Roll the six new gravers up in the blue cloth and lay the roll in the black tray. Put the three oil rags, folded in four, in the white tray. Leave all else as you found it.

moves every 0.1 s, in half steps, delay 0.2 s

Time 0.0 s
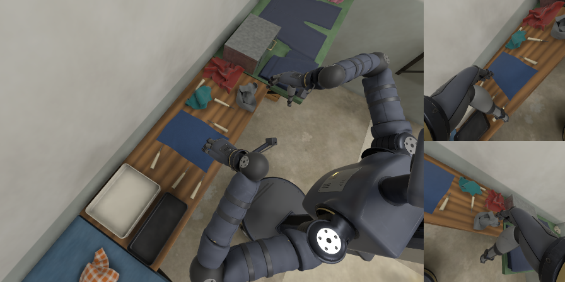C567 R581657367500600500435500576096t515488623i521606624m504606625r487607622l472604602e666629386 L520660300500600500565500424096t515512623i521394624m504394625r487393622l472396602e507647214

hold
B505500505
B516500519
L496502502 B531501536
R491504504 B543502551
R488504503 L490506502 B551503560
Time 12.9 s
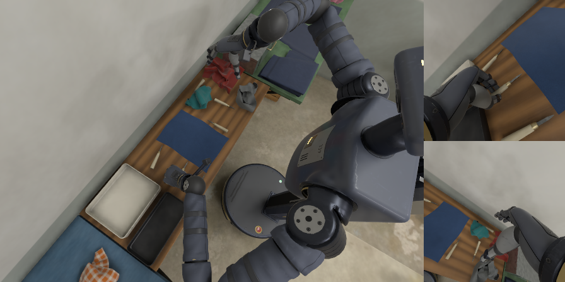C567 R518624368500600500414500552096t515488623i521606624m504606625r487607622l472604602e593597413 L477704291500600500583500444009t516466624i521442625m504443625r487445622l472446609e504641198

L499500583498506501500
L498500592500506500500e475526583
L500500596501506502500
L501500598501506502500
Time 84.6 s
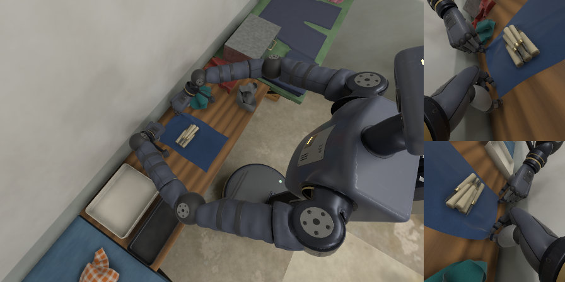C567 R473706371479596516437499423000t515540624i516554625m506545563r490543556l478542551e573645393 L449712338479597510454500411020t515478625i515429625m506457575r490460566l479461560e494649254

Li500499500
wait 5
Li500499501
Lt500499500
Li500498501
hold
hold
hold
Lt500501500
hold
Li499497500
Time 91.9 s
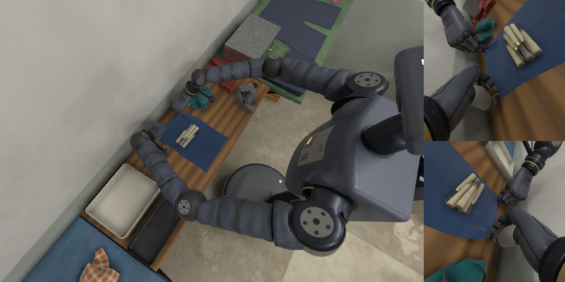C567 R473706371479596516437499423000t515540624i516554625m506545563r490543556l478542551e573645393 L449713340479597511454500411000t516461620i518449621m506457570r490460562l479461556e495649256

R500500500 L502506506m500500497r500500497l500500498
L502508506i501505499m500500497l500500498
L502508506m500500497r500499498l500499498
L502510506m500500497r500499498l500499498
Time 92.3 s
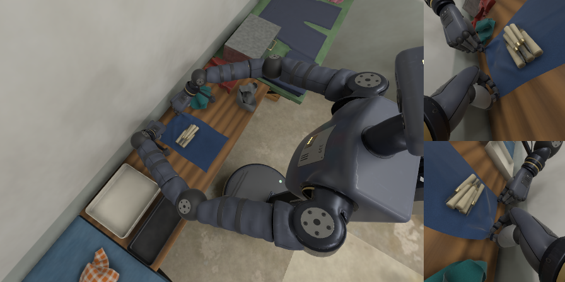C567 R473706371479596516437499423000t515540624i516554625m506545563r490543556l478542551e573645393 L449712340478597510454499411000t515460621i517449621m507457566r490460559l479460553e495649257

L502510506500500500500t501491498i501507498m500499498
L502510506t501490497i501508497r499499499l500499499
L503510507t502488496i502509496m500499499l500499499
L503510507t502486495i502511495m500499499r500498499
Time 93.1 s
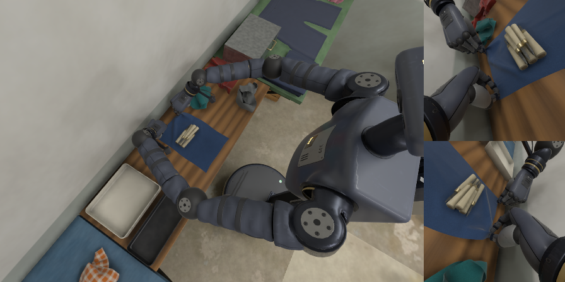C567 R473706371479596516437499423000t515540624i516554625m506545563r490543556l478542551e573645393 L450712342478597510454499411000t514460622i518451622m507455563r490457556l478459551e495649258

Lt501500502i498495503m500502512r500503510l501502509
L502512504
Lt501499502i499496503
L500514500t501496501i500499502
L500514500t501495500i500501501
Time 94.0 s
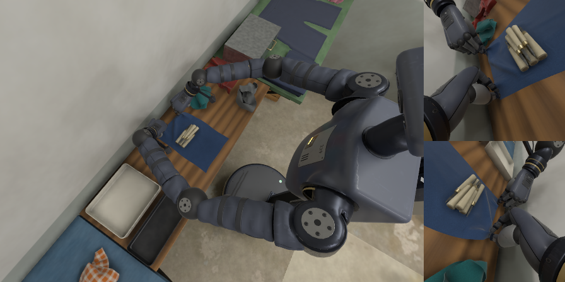C567 R473706371479596516437499423000t515540624i516554625m506545563r490543556l478542551e573645393 L450712342478597511454499411000t514460626i517449626m507457574r490460566l479461560e495649258

Lt503479491i503519492m500500497r500500497l500500497
Lt504473489i505523489m500500497
Lt504473490i504522489m500500497r500500497
Lm500500497r500500497l501499498
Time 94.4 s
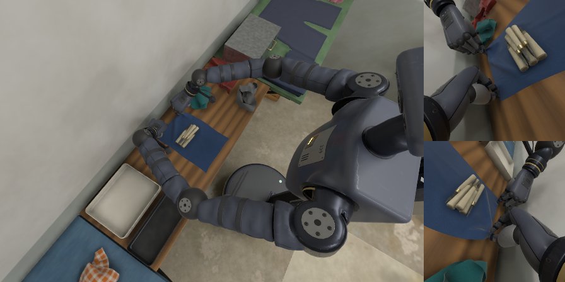C567 R473706371479596516437499423000t515540624i516554625m506545563r490543556l478542551e573645393 L450712342478597510454499411000t513459625i517452625m507457572r490460563l479460557e495649258

Lm500500497l501499498
Lm500500497r500500497l501499498
Lm500500497r500500497l500500498
Lm500500497l500500498
Lm500500497r499499498l500500498
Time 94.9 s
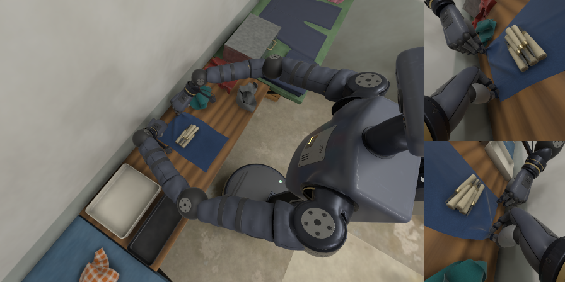C567 R473706371479596516437499423000t515540624i516554625m506545563r490543556l478542551e573645393 L450712342478597511454499411000t511459625i517452624m507457568r491460560l479459555e495649258

Li504520490l500500498
Lm500499498r500499498l500499498
Lr500499499
Lm500499499r500499499l500499499
Lm500499499r499498499
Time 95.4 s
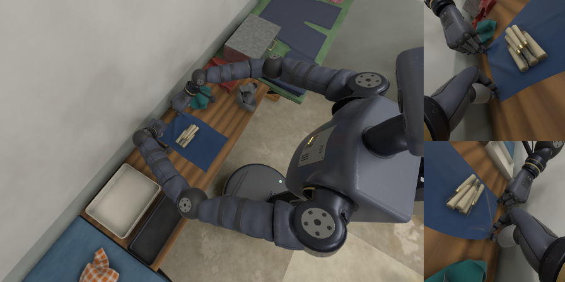C567 R473706371479596516437499423000t515540624i516554625m506545563r490543556l478542551e573645393 L450712342478597511454499411000t511459625i517453624m507455563r490458556l478458551e495649258

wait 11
L500508500502498499500t506477492i503517492m500500501r500500501l500500501
L502504499504496498500t505487495i501508496m500501505r500500503l501501504
L504500498506496498500t504504499i498490502m500503508r500502508l501502506
L504496498506496499500t504500499i499495501m500502508r500502505l501502506
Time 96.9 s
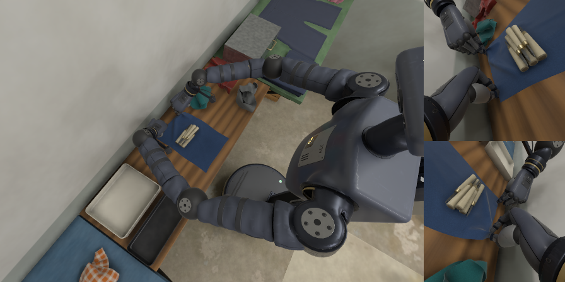C567 R473706371479596516437499423000t515540624i516554625m506545563r490543556l478542551e573645393 L450712342478597511455500411000t511459625i517452625m507455563r490457556l478458551e495650256

L506496498504496500500t503508500i498488501m500500506r500501503
L506496499504496498500t502503500i500496500m500499504r500500502l500501503
L506498498504496498500t501511500i499490500l500500502
L505500496504496498500t500502500i500498500r500500502
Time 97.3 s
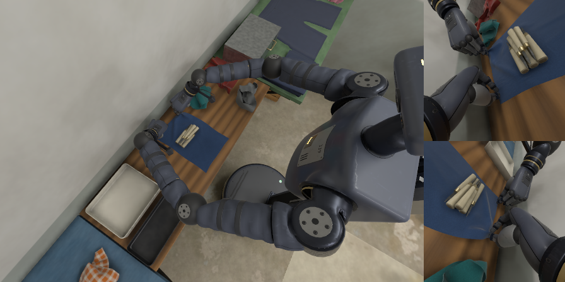C567 R473706371479596516437499423000t515540624i516554625m506545563r490543556l478542551e573645393 L451711342478597514458504409000t515463625i516443626m507457573r490459563l479461558e495651253

R500500500 L503502497504496498500t500509500i499491500r500500502
L502502499
L502506499t500506500r500501501
L502510499t500505500
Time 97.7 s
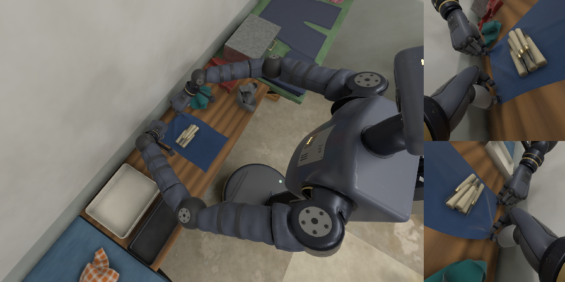C567 R473706371479596516437499423000t515540624i516554625m506545563r490543556l478542551e573645393 L452711342479596516461507408009t515470625i515436626m507457574r490459565l478461560e495652250

L502512499
L499512498t501504500
Lt502504501
hold
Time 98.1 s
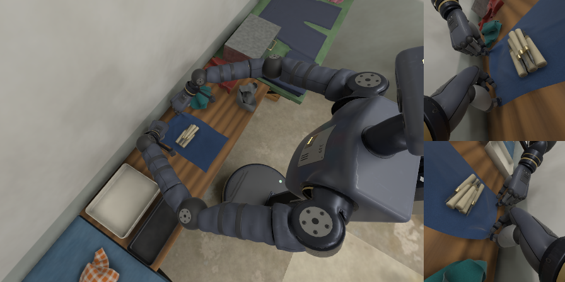C567 R473706371479596516437499423000t515540624i516554625m506545563r490543556l478542551e573645393 L452712342479596516461507408014t514473624i515432626m507457574r490460566l478461560e496652251

L499510498t502505501
hold
Lt502506501
hold
Lt503506501
L498512496
Lt503506502
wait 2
Lt503507501
Lt503507501
hold
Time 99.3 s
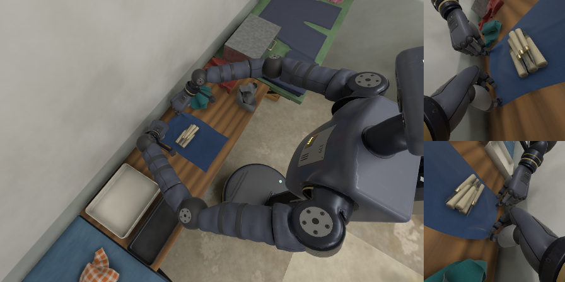C567 R473706371479596516437499423000t515540624i516554625m506545563r490543556l478542551e573645393 L452711342478596516461507408015t515474624i515432626m507457574r490460566l478461560e496652251

hold
hold
hold
Lt504508502
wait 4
Lt503508501
hold
hold
Lt504508500
hold
hold
Lt503509501
hold
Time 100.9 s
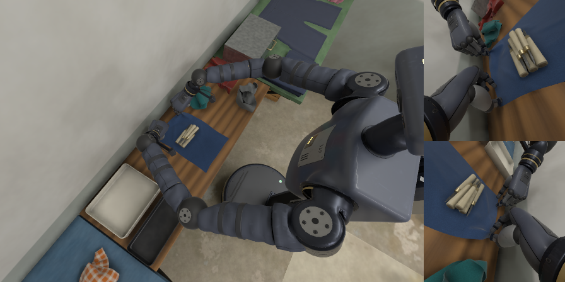C567 R473706371479596516437499423000t515540624i516554625m506545563r490543556l478542551e573645393 L452711342478596517461507408016t515475624i515432626m507457574r490460566l478461560e496652251

hold
Lt504508502
hold
hold
hold
hold
hold
hold
Lt504508502
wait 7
Lt504508501
hold
hold
hold
hold
hold
Lt504509500
hold
hold
hold
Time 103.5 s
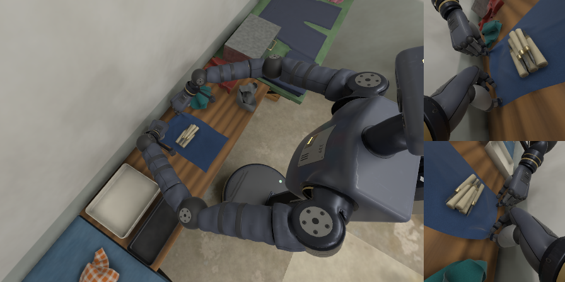C567 R473706371479596516437499423000t515540624i516554625m506545563r490543556l478542551e573645393 L452711342478596516461507408015t515475624i515432626m507457574r490460566l478461560e496652251

hold
Lt503510502i500502500
L500512496t501500501
L501512497t500498501
L499512498t500497501i500502500
L501512502t501497501i500503500
L502512504t501496500
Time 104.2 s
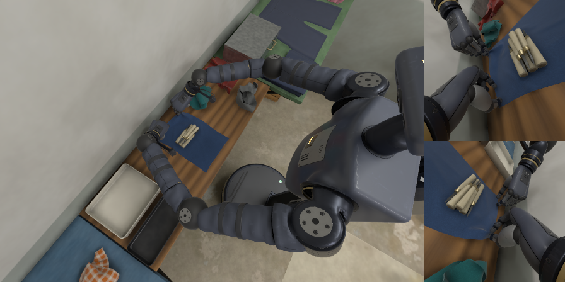C567 R473706371479596516437499423000t515540624i516554625m506545563r490543556l478542551e573645393 L452711342478596516461507408013t514474624i515434626m507457574r490460566l478461560e496652251

L502510506t501495499i501506499
L502510506t502489497i502511497m500500498r500499498l501500498
L503510507t503482495i503517494m500500497r500500497
L505508507i502513495m500500497l501500497
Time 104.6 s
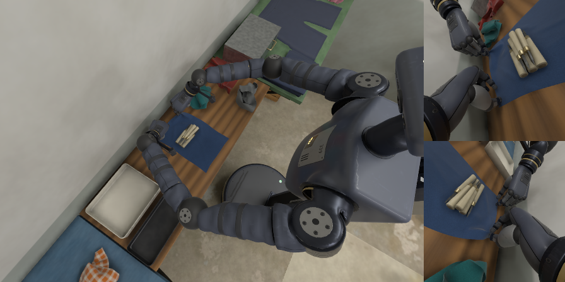C567 R473706371479596516437499422000t515540624i516554625m506545563r490543556l478542551e573645393 L453712342478596516461506408007t514471624i516441625m507457574r490460566l479461559e496652251

L504504505t503486495i502511495m500500497r500500497
L503502503t502489496i501509496m500500497r500500497l501500498
Lm500500497r500500497l500500498
Lt502489496i501510496m500500497r500500497l500500498
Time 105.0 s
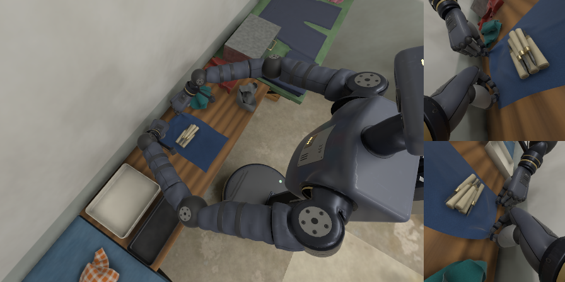C567 R473706371479596516437499423000t515540624i516554625m506545563r490543556l478542551e573645393 L453712343479596516461507408000t515460621i518450622m507456570r490460562l479461556e496652252

Lt501504502i499493503m499500505r500500505l500500504
Lt500506503i498490504m499500506
Li498492503m500500502r500500503l500500502
Lt500506503i499496501m500500502r500499502l500500501
Lt501506502
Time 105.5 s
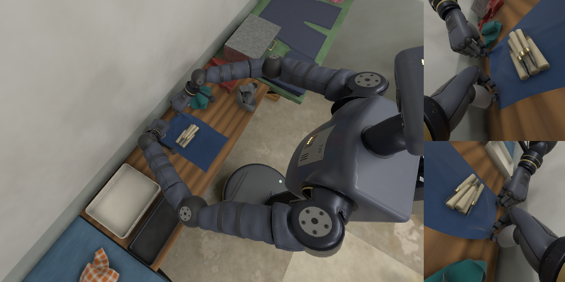C567 R473706371479596516437499423000t515540624i516554625m506545563r490543556l478542551e573645393 L453712344479596516461507408000t515461622i516443625m506457573r490460565l479461559e496652252

Lt501507502m500500502r500500501
Lt501508502
hold
Lt501509502
hold
Lt502509502
hold
Lt502508502
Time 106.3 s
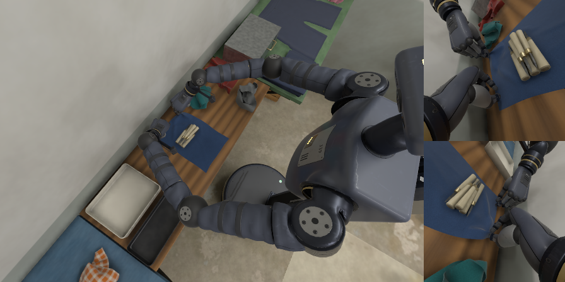C567 R473706371479596516437499423000t515540624i516554625m506545563r490543556l478542551e573645393 L454711344479596517461507408002t515465624i516441625m506456574r490460566l479461559e496652252

hold
Lt502508502
hold
hold
hold
hold
hold
hold
hold
Lt502506501
hold
hold
hold
hold
Lt503506502
hold
hold
hold
hold
hold
hold
hold
Lt502505501
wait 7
Lt502506500
hold
hold
hold
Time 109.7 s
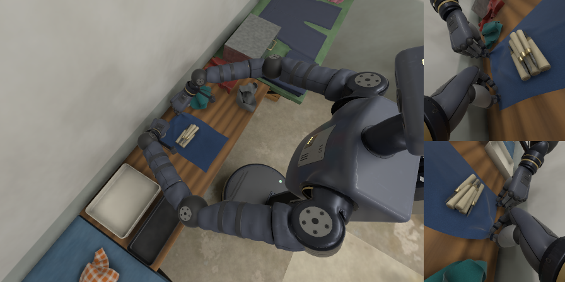C567 R473706371479596516437499423000t515540624i516554625m506545563r490543556l478542551e573645393 L453711344479596516461507408002t515466624i516441625m506456574r490460566l479461559e496652252

Lt502505502
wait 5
Lt502504502
hold
Lt502503501
Lt501495500i501504500
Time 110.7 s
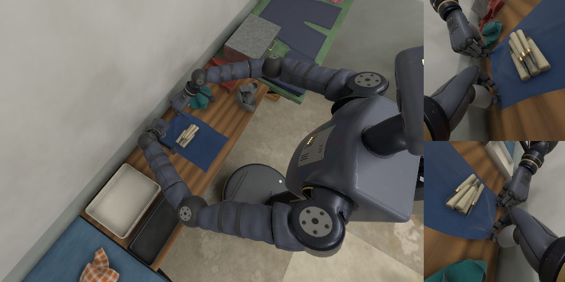C567 R473706371479596516437499423000t515540624i516554625m506545563r490543556l478542551e573645393 L453711344479596517461507408002t515466625i516441625m506456574r490460566l479461559e496652252

Lt500494499
Lt500494500i501504500
Lt500494499i500504500
Lt501495500i500504500
Lt501494500i500504500
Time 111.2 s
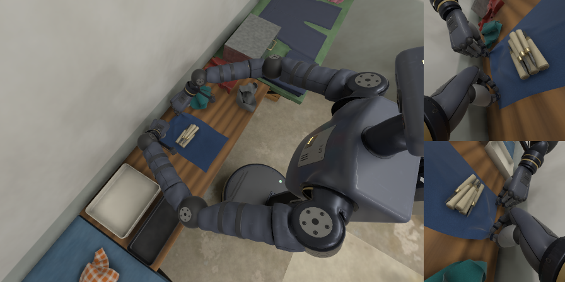C567 R473706371479596516437499423000t515540624i516554625m506545563r490543556l478542551e573645393 L453711343479596516461507408000t514461625i517445625m506456574r490460566l479461559e496652252

Lt501495499i500504499
Lt502487496i502511496m500500498r500499498l500500499
Lt503479492i503519492m500500497r500500497l500500497
Lt504476490i504522490m500500497r500500497l501500497
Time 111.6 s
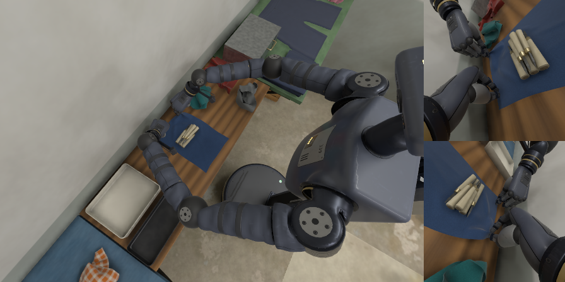C567 R473706371479596516437499423000t515540624i516554625m506545563r490543556l478542551e573645393 L453712343479596516461507408000t513458625i517448626m506456573r490459565l479461559e496652252

Lm500500497r500500497
Lm500500497r500500497l501499498
Lm500500497r500500497l500499498
L499500498m500500497r500500497l500500498
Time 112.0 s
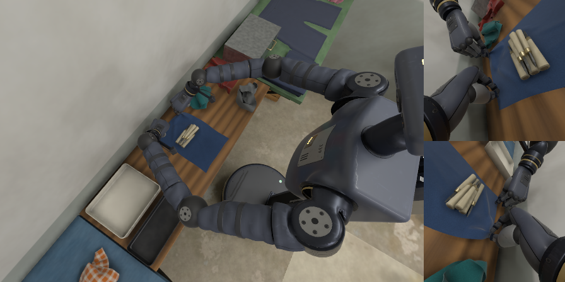C567 R473706371479596516437499423000t515540624i516554625m506545563r490543556l478542551e573645393 L453712344479596516461507408000t512457624i518450625m506456570r490460562l479460556e496652252

L501496497m500500497r500499497l500500498
L503488497m500500497l500499498
L505482496m500500497r500499498l500499498
L505482496498500501500r500499498
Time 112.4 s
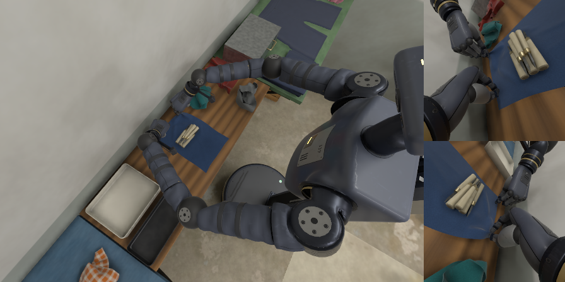C567 R473706371479596516437499423000t515540624i516554625m506545563r490543556l478542551e573645393 L454711343479596516461507408000t512456624i517449625m506456566r490459558l479460553e495652250

L507484495m500499498l500499499
L505486496496500502500t505485494i502514494m500499498r499499498l500499499
L503488497496500502500t504492497i501507498m500499497r499499498l500499498
L501492497t503498498i500501499m500499499r499499499l500500499
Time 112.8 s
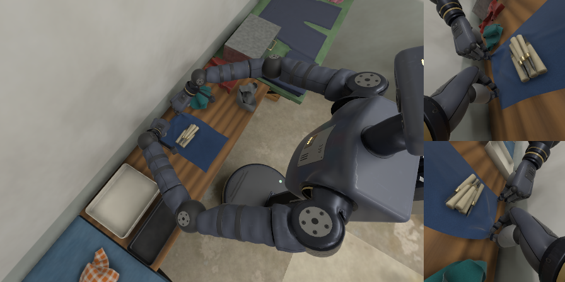C567 R473706371479596516437499423000t515540624i516554625m506545563r490543556l478542551e573645393 L455707342478597514461505408000t512456624i518449625m506455563r490458556l478458551e494651248

Lm500500503r500500502l501501502
Lt502498498m500501506r500501504l501502504
Lt502498499i500498500m500501507r500501506l501502505
Li500499500m500501506r500501505l500501505
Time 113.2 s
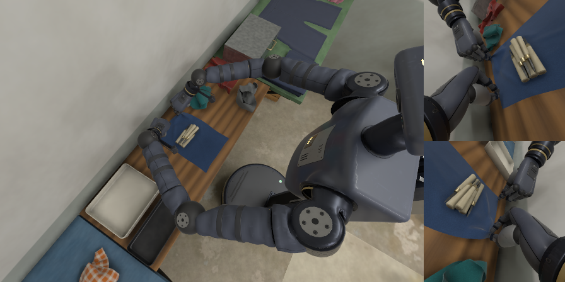C567 R473706371479596516437499423000t515540624i516554625m506545563r490543556l478542551e573645393 L455706341478597514461504408000t513460624i518451625m506455565r490458557l479459552e494650248

Lt501495499r500501504
Lt501495499m500500502
Lm500500501r500500501
Lt502496499i500498501m500500501
Lt502497499i500497501m500500501r500500501
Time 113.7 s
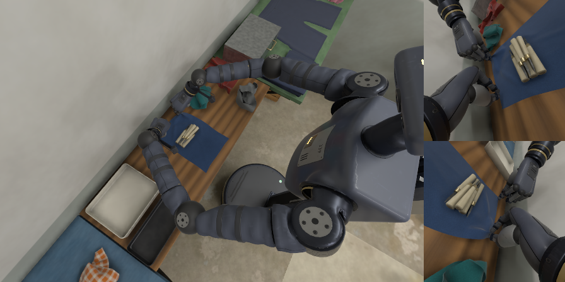C567 R473706371479596516437499423000t515540624i516554625m506545563r490543556l478542551e573645393 L455706342478597514461504408000t513461624i518451625m506456571r490460563l478460557e494650248

Lm500500501l501501501
Lt501495498i500502499m500500499r501500500l501500500
Lt501495498m500500498r500500498l501500499
Ll500499498
